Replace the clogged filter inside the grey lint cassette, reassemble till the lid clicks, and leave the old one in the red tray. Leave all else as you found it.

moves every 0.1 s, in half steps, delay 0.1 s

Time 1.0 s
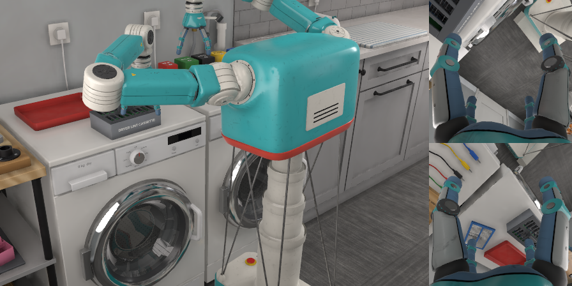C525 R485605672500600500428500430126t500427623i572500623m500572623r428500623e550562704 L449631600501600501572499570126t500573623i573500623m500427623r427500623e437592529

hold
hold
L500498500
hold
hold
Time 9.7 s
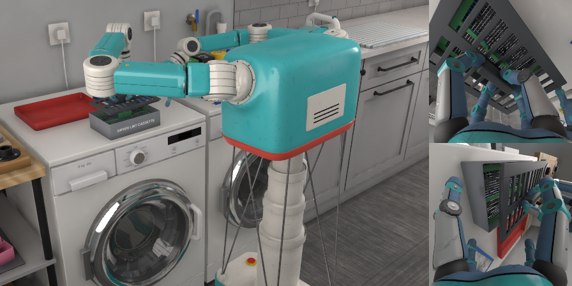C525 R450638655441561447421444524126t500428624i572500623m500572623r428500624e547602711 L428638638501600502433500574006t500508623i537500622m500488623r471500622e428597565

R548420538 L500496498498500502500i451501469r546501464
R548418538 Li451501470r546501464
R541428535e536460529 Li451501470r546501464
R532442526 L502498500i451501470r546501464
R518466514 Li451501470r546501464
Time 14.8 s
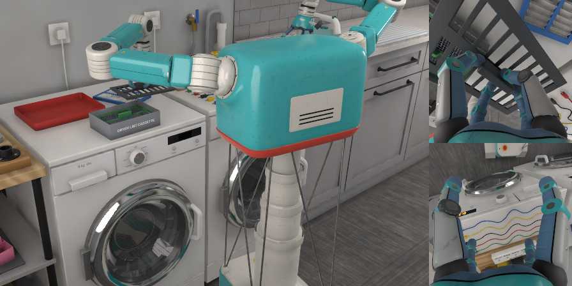C525 R583612704481598491407485533126t500428624i572500623m500572623r428500623e665571702 L441638673500600501443500582006t500508623i537500622m500488622r471500622e421596604

Li451503469r546503463 B501486481
R498498500 Li451503469r546503463
R497498496e496496501 L499496494502500500500i451503469r546503463
Re498494498 Li451503470m500540456r546503464
Li451503470r546503464
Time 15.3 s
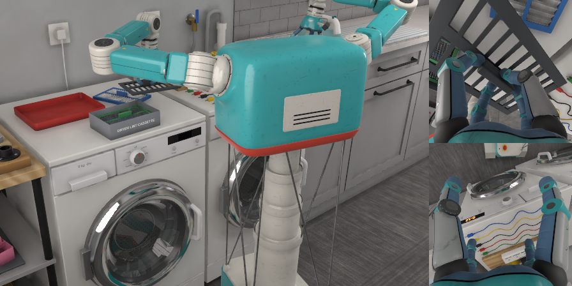C525 R589612702481598492409485539126t500428624i572500623m500572623r428500623e670571695 L445638680500600501449499586006t500508623i537500622m500488622r471500622e420596613

Li451503469r546503463
Li451503469r546503463
Li451503469r546503463
Li451503469r546503463
Li451503469r546503463
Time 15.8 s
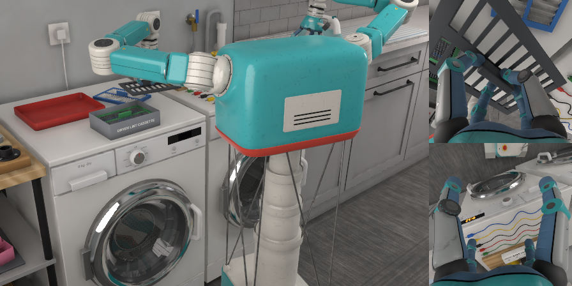C525 R589612701481598492409485539126t500428624i572500623m500572623r428500623e671570694 L445638680500600501449499586006t500508623i537500622m500488622r471500622e421596612

Lt500468473i451503469r546503463 B500500500
L500490498i451504469r546503463
L501478492i451504469r546503463
R498498500 L486474484500498500500i451504469r546503463
L467474468500496500500i451504469r546503463
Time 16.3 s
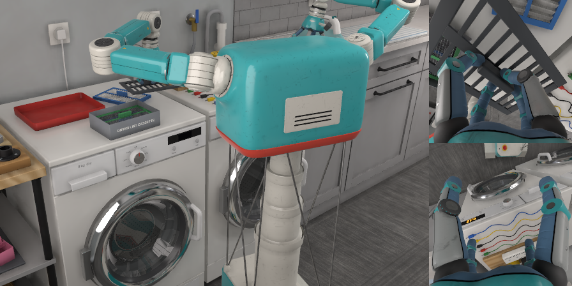C525 R590612700480598493410485540126t500428624i572500623m500572623r428500623e671570693 L446636679500600501449499586006t500508623i537500622m500488622r471500622e421596612

L452478442500494500500i451504469r546503463
L439486424500494500500i451504470r546503463
L432496418500494500500i451504470m500540457r546503463
L428502419498494500500i451504470r546503463
L430504417498494500500i451504469r546503463
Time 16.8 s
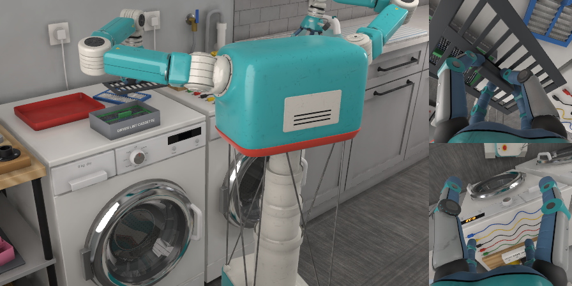C525 R589612701480598492409485540126t500428624i572500623m500572623r428500623e671570694 L432633665500600501445499584006t500508623i537500622m500488622r471500622e416591594

L430502419500494500500i451504469r546503463
L431502421500494500500i451504469r546503463
R502498498 L429504421498494500500i451504470r546503463
L429504421498494500500i451504470r546503463
L430502419500494500500i451504469r546504463
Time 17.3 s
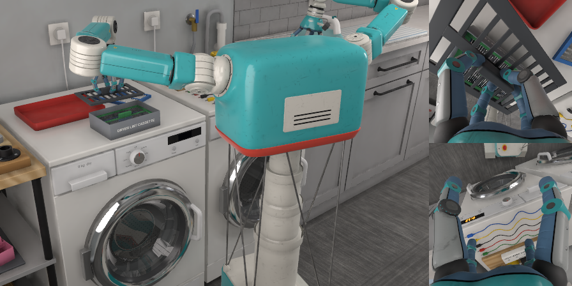C525 R589612701480598492409485540126t500428624i572500623m500572623r428500623e671570694 L412635643500600500440500580006t500508623i537500622m500488622r471500622e418584571

L430502417500494500500i451504469r546504463
L428504419500494500500i451504469r546504463
L429506421500494500500i451504469r546504463
L430506419498494500500i451504469r546504463
L435516424498494500500i451504469r546504463
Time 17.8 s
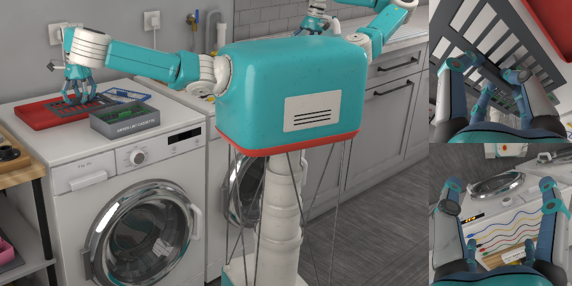C525 R589612701480598492409485540126t500428624i572500623m500572623r428500623e671570694 L393637622501600500436500577006t500508623i537500622m500488622r471500622e424575557

L445534435500494500500i451504469r546504462
L462558457500496502500i451504470r546504463
L483576482i451504469r546504463
L497576496i451504469r546504463
L502560500i451504470r546504463
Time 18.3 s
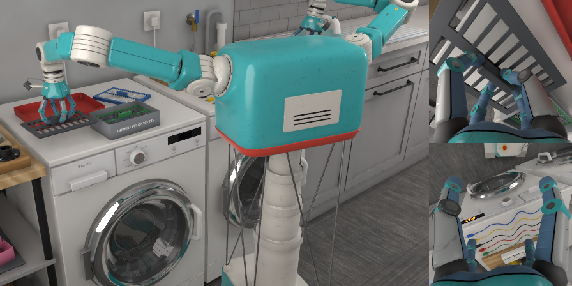C525 R589612701480598492409485539126t500428624i572500623m500572623r428500623e671570694 L380649608500600500433500574006t500508623i537500622m500488622r471500622e425575555

R502496500 L502540500i451504470r546504463
L502522500i451504470r546504463
L500510500i451504469r546504463
Li451504469r546504463
Li451504469r546504462
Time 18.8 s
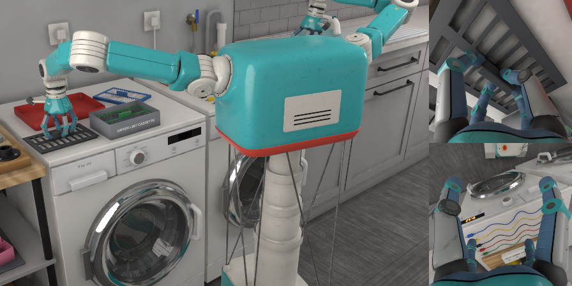C525 R589612701480598492409485539126t500428624i572500623m500572623r428500623e671570694 L380660608500600500433500574006t500508623i537500622m500488622r471500622e423578556

Li451504470m500540458r546504463
Li451504469r546504463
Li451504469r546504463
Li451504469r546504463
L500498500i451504469r546504463
